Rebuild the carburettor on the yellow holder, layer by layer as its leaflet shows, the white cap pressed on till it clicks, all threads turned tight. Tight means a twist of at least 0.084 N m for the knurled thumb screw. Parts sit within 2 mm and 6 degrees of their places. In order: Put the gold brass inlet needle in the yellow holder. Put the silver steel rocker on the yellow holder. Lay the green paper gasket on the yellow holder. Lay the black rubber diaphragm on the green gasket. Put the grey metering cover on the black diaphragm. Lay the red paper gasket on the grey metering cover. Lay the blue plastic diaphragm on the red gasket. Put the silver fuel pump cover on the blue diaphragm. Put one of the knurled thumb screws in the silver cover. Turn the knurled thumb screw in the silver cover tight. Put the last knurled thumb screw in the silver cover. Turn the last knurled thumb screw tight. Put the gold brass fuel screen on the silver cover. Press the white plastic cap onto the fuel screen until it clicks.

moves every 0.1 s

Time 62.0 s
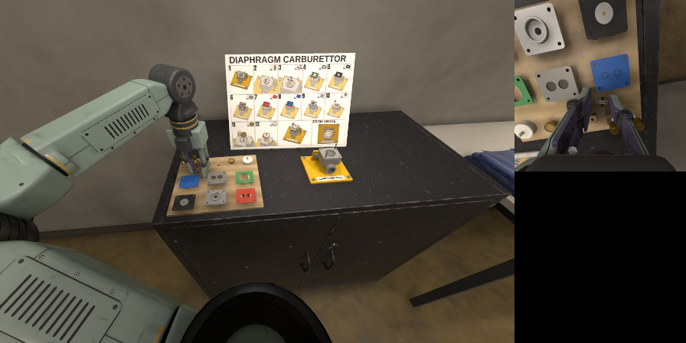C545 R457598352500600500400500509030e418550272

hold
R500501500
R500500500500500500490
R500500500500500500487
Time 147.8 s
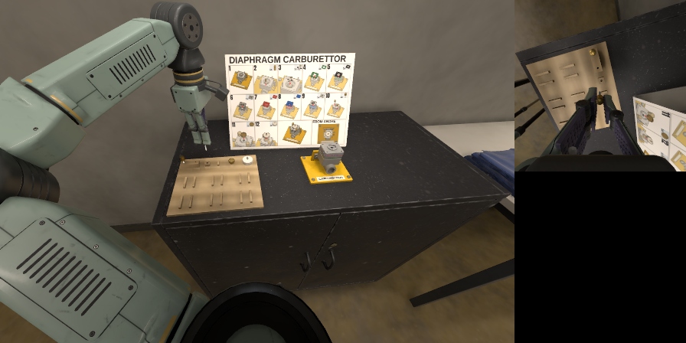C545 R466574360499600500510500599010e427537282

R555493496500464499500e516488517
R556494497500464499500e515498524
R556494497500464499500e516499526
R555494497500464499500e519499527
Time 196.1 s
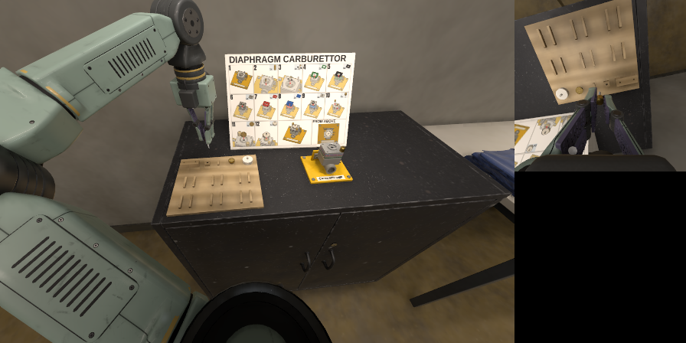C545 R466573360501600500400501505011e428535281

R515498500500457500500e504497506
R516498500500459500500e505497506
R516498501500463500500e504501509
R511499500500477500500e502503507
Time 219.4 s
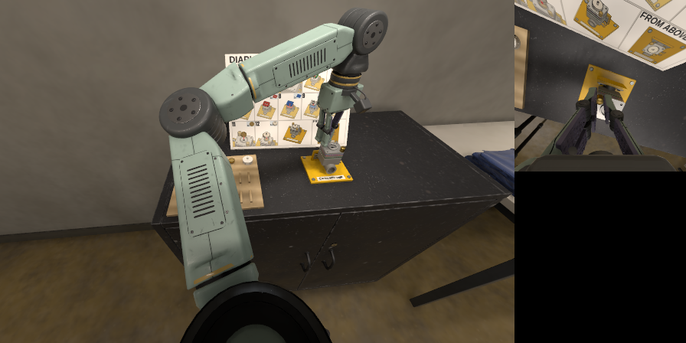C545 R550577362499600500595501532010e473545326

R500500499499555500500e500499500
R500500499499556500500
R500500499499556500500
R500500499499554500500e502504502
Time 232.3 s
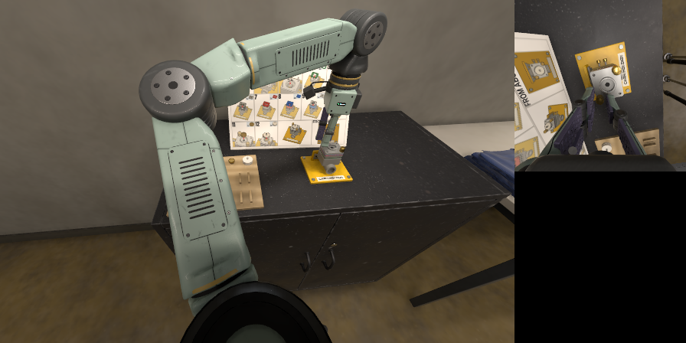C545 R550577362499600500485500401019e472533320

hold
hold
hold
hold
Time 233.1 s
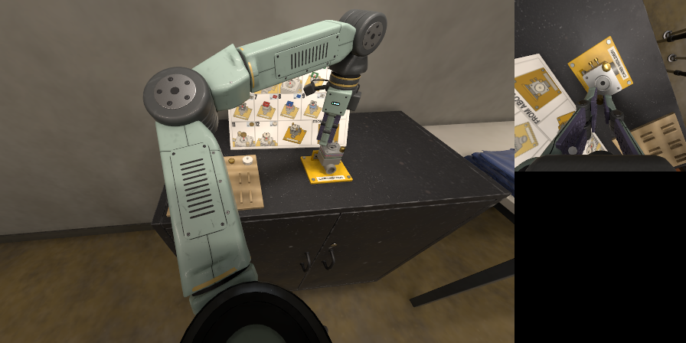C545 R550577362499600500449499414010e472536322

R500500500499556500500
R500500500499556500500
R500500500499557500500
R500500500499555500500
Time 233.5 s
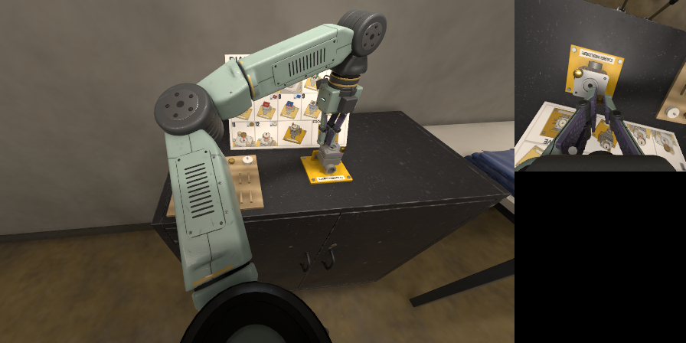C545 R550577362499600500403499477010e472543325

R500500500499555500500e501507503
R500499500499555500500e500503501
R500499500499555500500
R500499500499555500500e500499499
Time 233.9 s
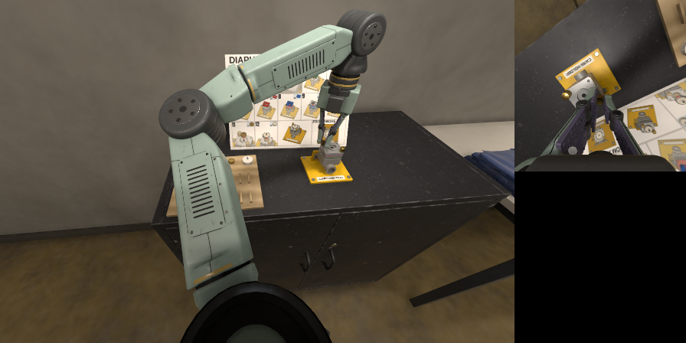C545 R549577362499600500415499553010e472546327

R500499500499556500500
R500499500499555500500e501499500
R500499500499556500500e500497499
R500499500499556500500
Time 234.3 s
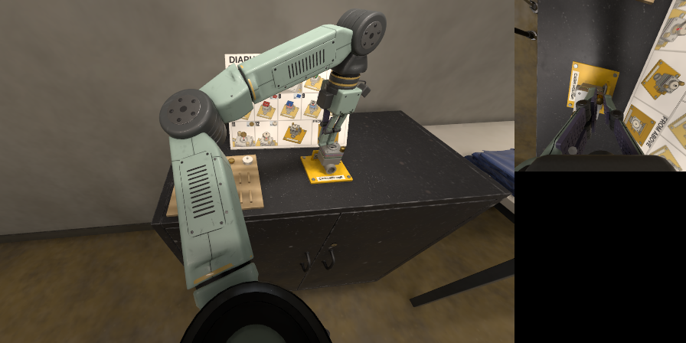C545 R550577362499600500478500598010e472545326

R500499500500555500500e500499500
R500499500499555500500e500499500
R500499499499556500500
R500499499499556500500e501498499
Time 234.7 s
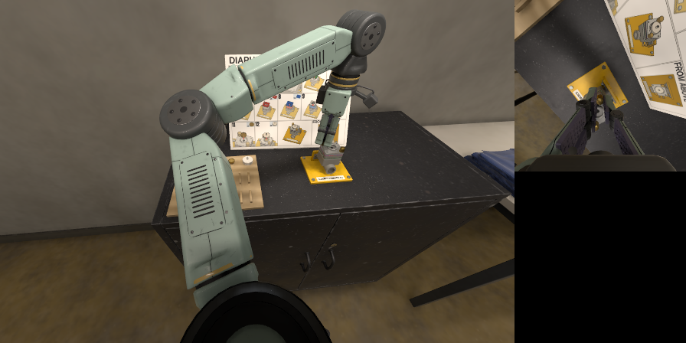C545 R550577362499600500553500585010e472546327

R500499499499557500500
R500499499500555500500e501499500
R500499499500556500500e500497499
R500499499500556500500
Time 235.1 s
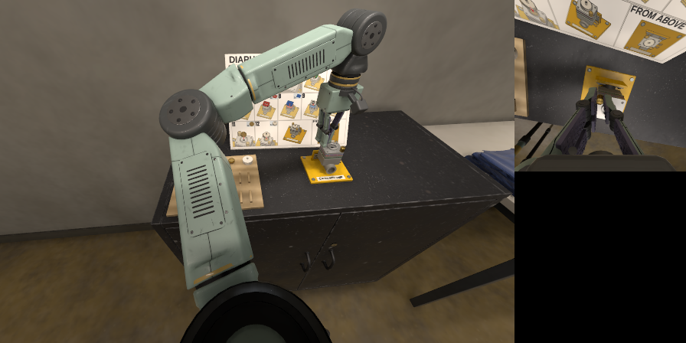C545 R550577362499600500598500521010e472545326

R500499499499552501500e501499500
R500500500499547501500e501496499
R500500500500539500500
R500500499500531500500
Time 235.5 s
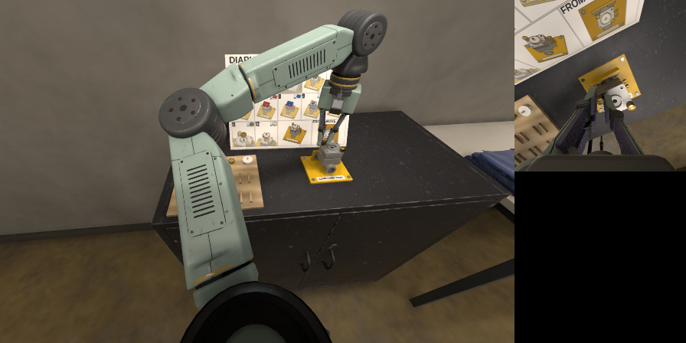C545 R550577362499600500590501456010e472545327

R500500500499524500500
R500500500499519500500
R500500500500515500500
R500500500500511500500
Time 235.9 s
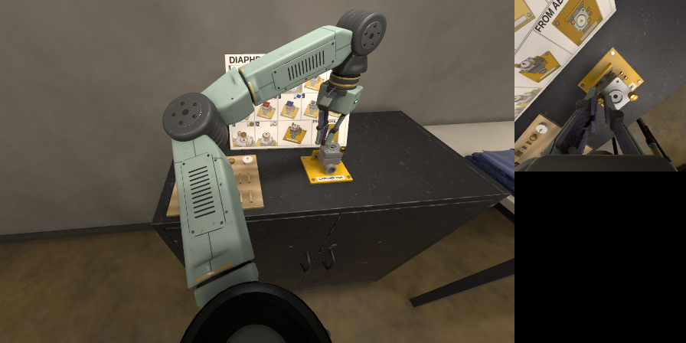C545 R550577362499600500574501433010e473547327

R500500500500507500500
hold
hold
R500500500500500500510
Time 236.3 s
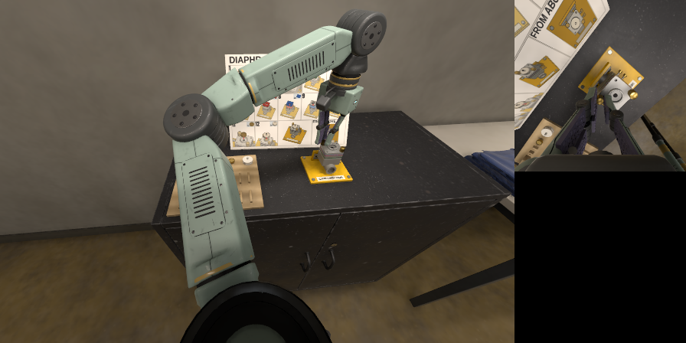C545 R550577362499600500570500428010e473548328

R500500500500500500509
hold
hold
R500500500500497500500
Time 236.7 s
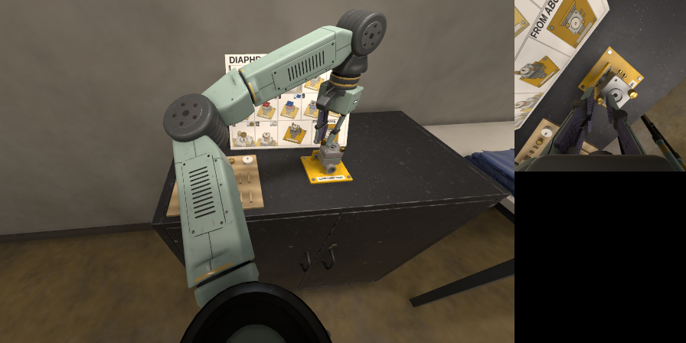C545 R550577362499600500570500428019e473548328

R500500500500480500500
R500500500501461500500
R500500500501450500500
R500500500500448500500
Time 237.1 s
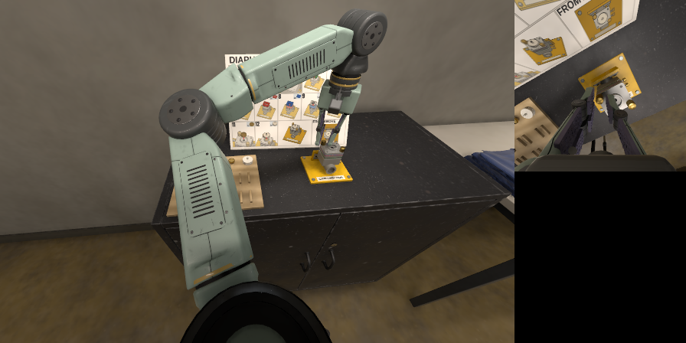C545 R550577362499600501594501467019e472544326

R500500501500449500500
R500500501500452500500
R500500500500469500500e499489494
hold
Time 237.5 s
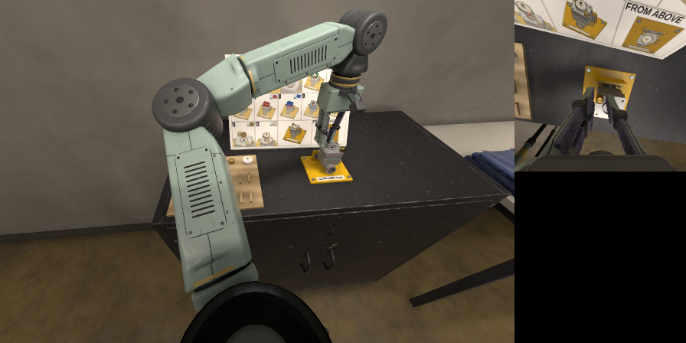C545 R550577362499600500596501528019e472539324

hold
hold
R500500500500500500481
hold
hold
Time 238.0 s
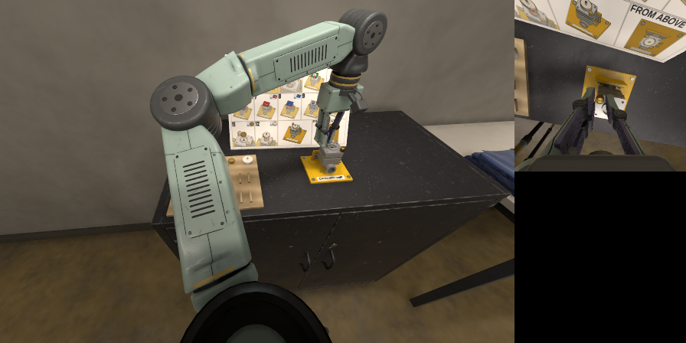C545 R550577362499600500595501530015e472539324

hold
hold
hold
R500500500500507500500
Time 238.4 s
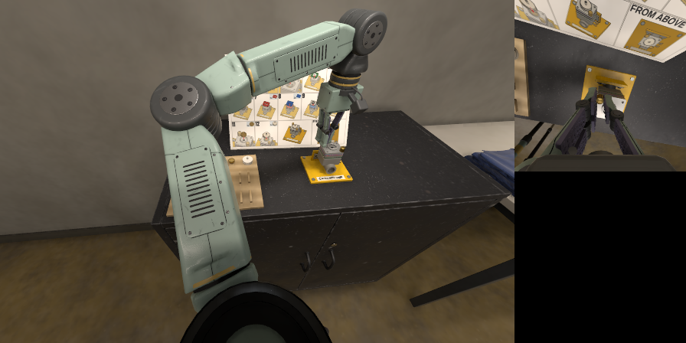C545 R550577362499600500595501530010e472539324

R500500500500518500500
R500500500500527500500
R500500499500531500500
R500500499500533500500
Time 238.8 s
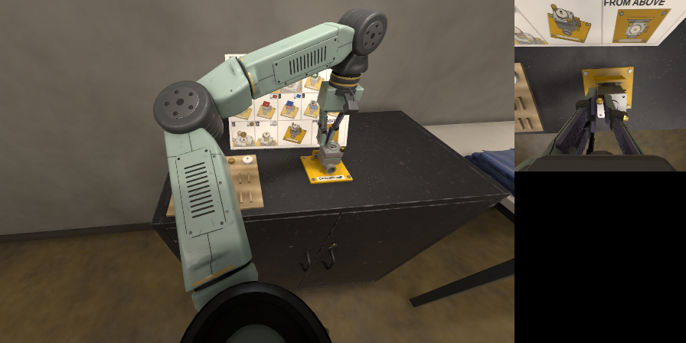C545 R550577362499600500600501498010e472542325

R500500500499537500500
R500500500499535500500
R500500499499530500500
R500500499500524500500
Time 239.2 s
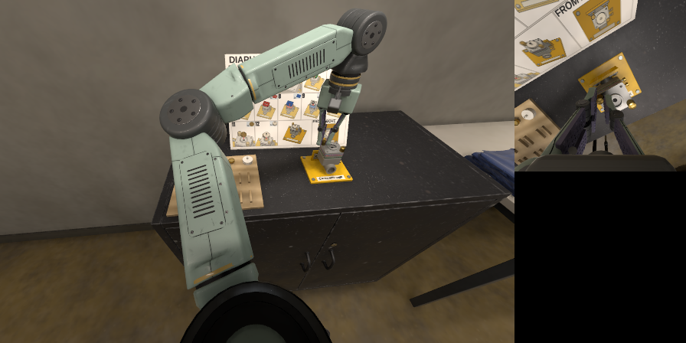C545 R550577362499600500588501452010e473546327

R500500500500519500500
R500500500500514500500
R500500500500511500500
R500500500500507500500
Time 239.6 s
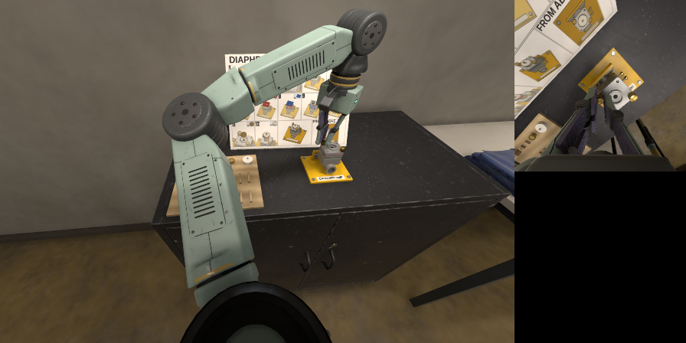C545 R550577362499600500575501434010e473547327

hold
hold
R500500500500500500510
R500500500500500500508
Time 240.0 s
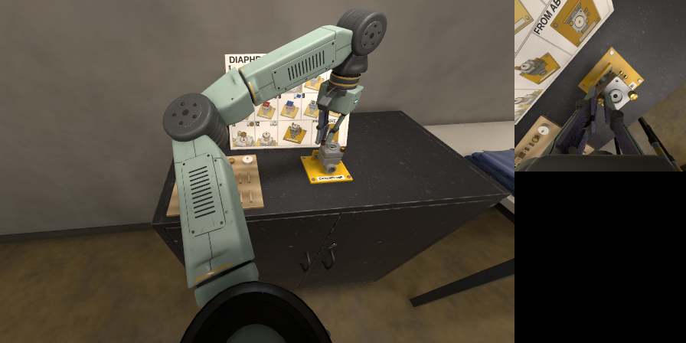C545 R550577362499600500574501432012e473547328

hold
hold
hold
hold
R500494500
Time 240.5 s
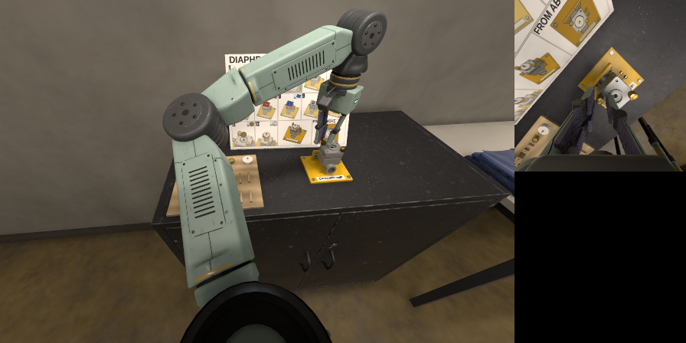C545 R550577362499600500574501432018e473547328

R498487500500500500511
R490482500500498500500
R478482500500494500500
R462492501500489500500
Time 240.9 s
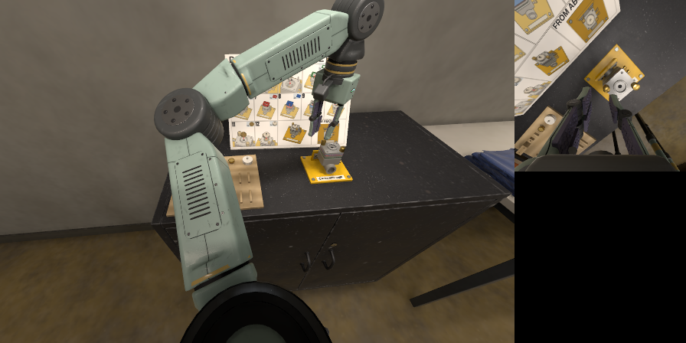C545 R544570362499600500577501436029e471544326

R449504501500486500500
R443512501500484500500e452499475
R442513501500484500500e454493469
R443512501500484500500e458496469
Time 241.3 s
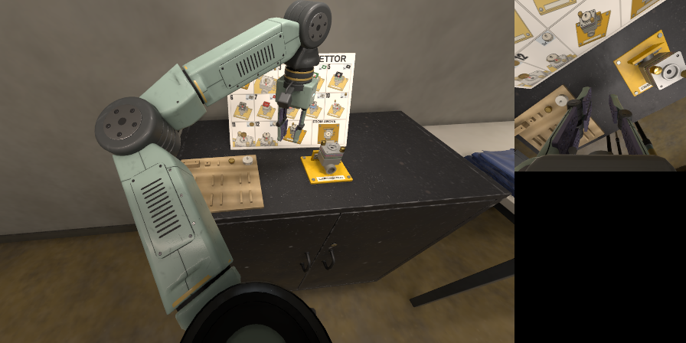C545 R521575363499600501589501455029e453544316

R444512501499484500500e463504472
R444512502499484500500
R443513501500484500500
R444512501500485500500
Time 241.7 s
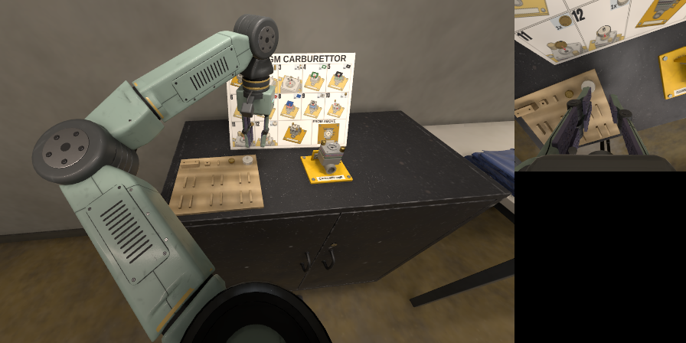C545 R497580363500600500597500476029e438547304

R447513501500485500500
R456517501500488500500e481498474
R467521501500491501500e486495477
R482519500500495501500e492498487
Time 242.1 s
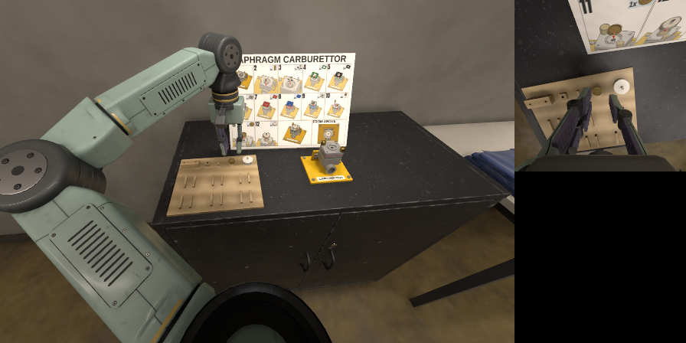C545 R481587363500600500600500492029e429548294

R494515500
R500510500
R501506500
hold
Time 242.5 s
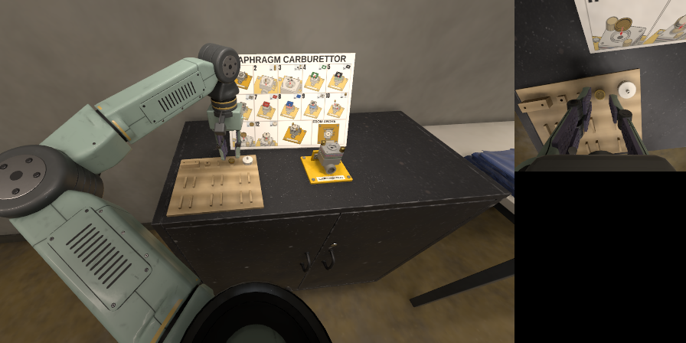C545 R480591363500600500600500493029e428550293

hold
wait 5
R500506500
R500512500
R499513500
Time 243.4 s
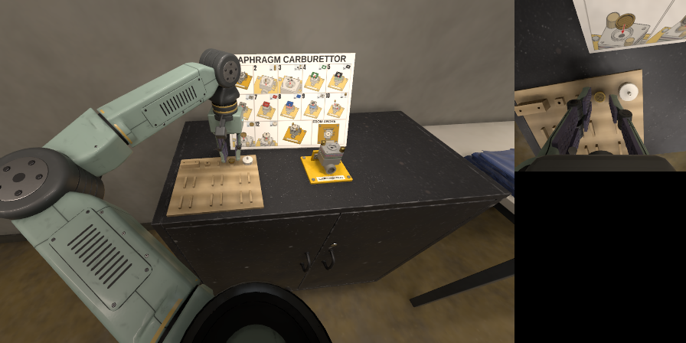C545 R480594363500600500600500493029e427551293

R499509500
R500505500
R500504500
hold
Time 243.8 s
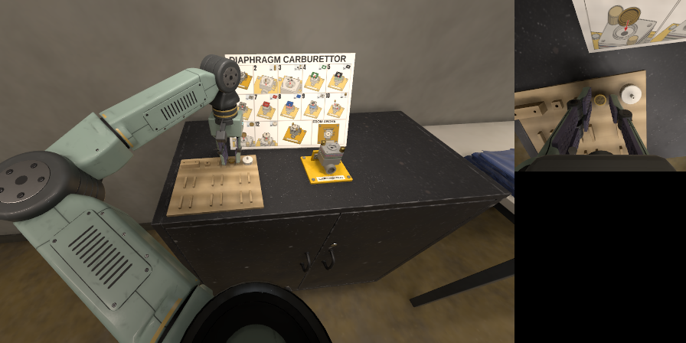C545 R480596363500600500600500493029e427552293

hold
hold
R501500500500500500487
hold
hold
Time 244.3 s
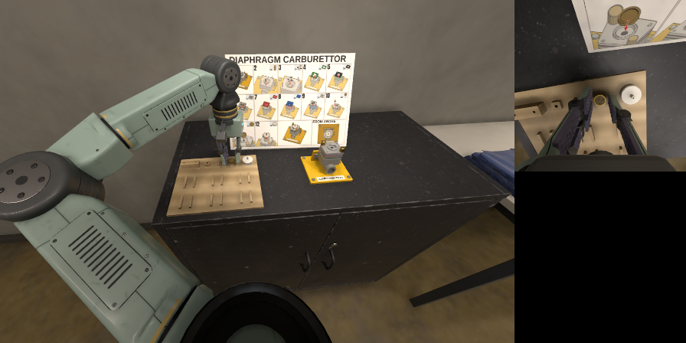C545 R480596363500600500600500493024e427553293

hold
hold
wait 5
R500494500
R500487500
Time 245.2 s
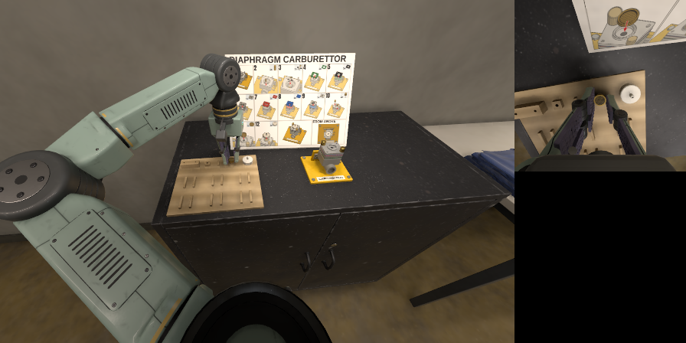C545 R480595363500600500600500493019e427552293

R500476500
R502467500500499500500
R512461499500495500500
R524463498500491500500
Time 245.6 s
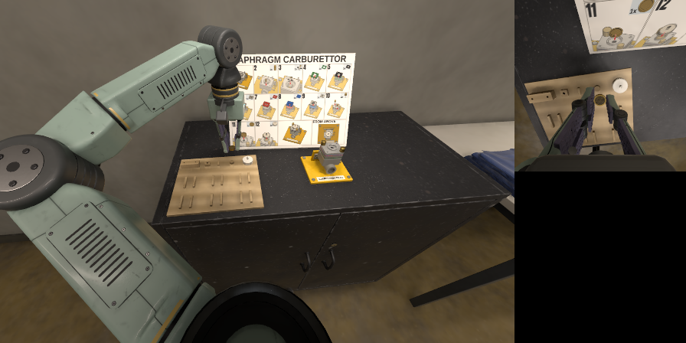C545 R483581363500600500600500497019e430546293

R538474498500487500500
R547486497499484500500
R550493497499483500500e525481516
R552494497500483500500e526483517
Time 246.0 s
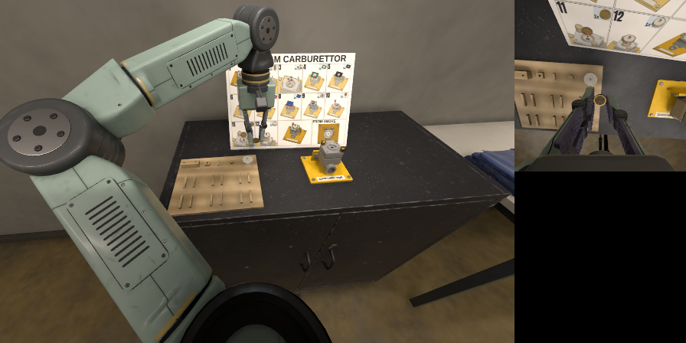C545 R502575362500600500598501520019e439537300

R551494497500484500500e525495523
R552495496500484499500e527498525
R551495497500483499500e529495522
R552494496500483500500e532499524
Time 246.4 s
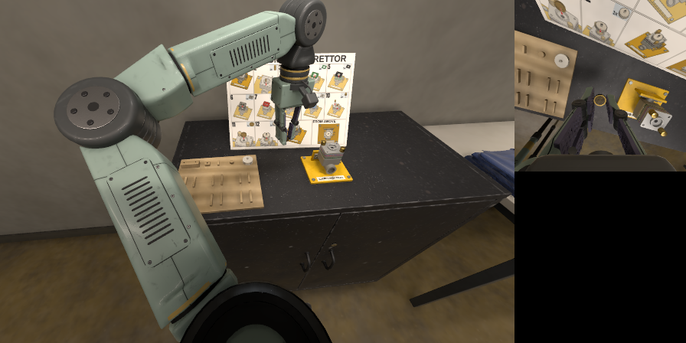C545 R524573360500600500591500542019e451535309

R551494496500483500500e534499523
R551496497500483500500e535501522
R551495497501483499500e537501521
R549496497501484499500e537499517
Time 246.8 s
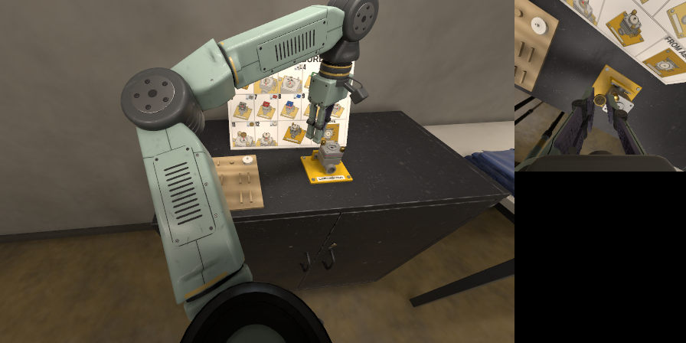C545 R545571359500600500578500563019e466535319

R541504497500487500500
R529512498500491500500
R515515499
R505514500
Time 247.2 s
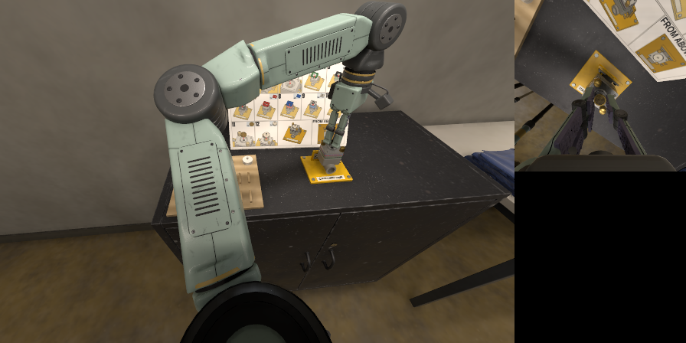C545 R555575358499600500571501571019e476535322

R500509500
R500505500
R500502500
hold
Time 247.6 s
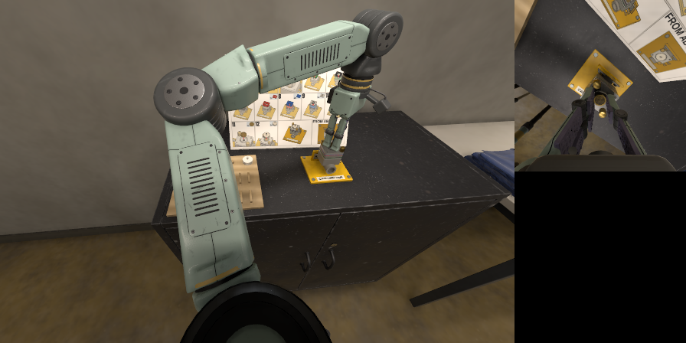C545 R555577358500600500571500571019e475536323

hold
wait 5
R500501500499499501500
hold
hold
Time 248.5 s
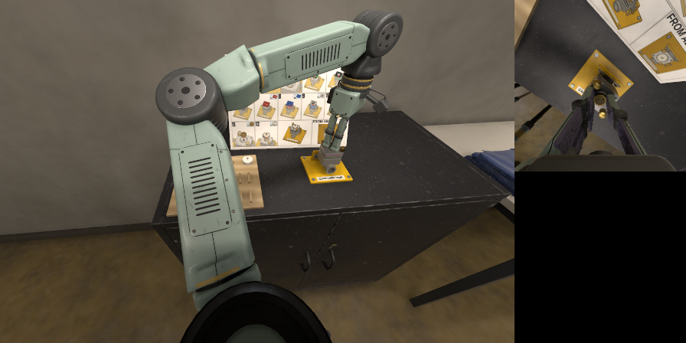C545 R555577358499600499570502571019e475536323

R500501500500500500508
hold
hold
hold
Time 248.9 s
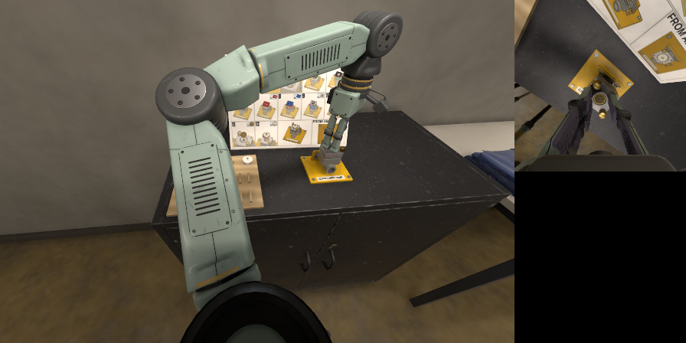C545 R555577358499600499570502571027e475536323

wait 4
R500493500
R498487500500500500518
R491481501500499500500
R480481502500497500500
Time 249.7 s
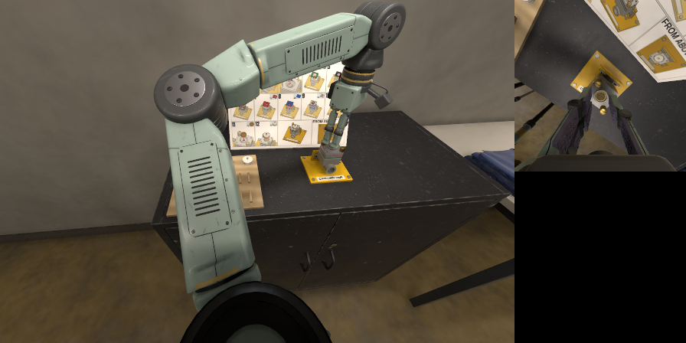C545 R554573358499600499570502572031e475534322

R464489504500494500500
R451500505500492500500
R444507506500491500500
R445508506500491500500
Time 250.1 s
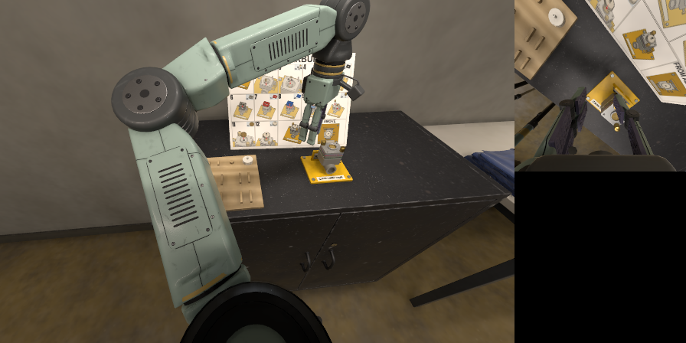C545 R536571360499600499562501578045e462534316

R446508505500491500500
R445508506500491500500
R445508506500491500500
R446509506500491500500e470505476
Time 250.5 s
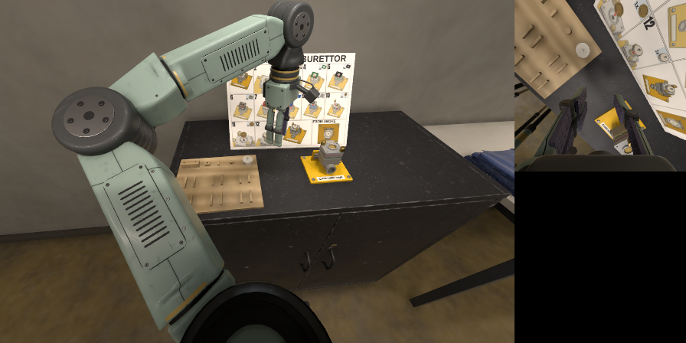C545 R514574363500600500552500586045e446538308

R448512505500491500500e472506476
R450516505500491501500e474510479
R466525503500494501500e481515488
R483532502e487516494
